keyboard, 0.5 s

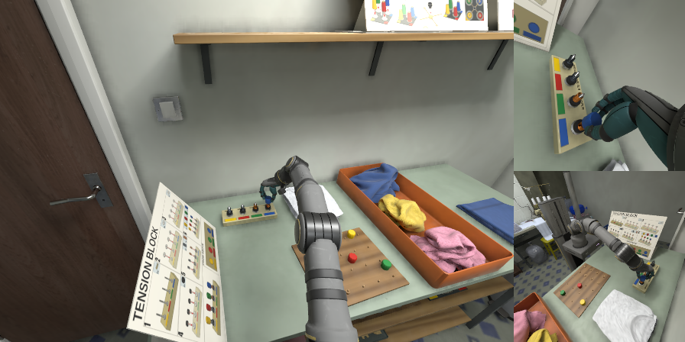R 47 589 678, 0 100 0, -79 0 61, 23, tips 13 21 105, 20 56 106, 6 56 106. Base. Camera 1482, 0 56 83, 100 0 0

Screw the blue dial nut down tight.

> f1 s1 e40 x17 thumb 1 10 -4 index -1 -5 -2 middle -1 -5 -2
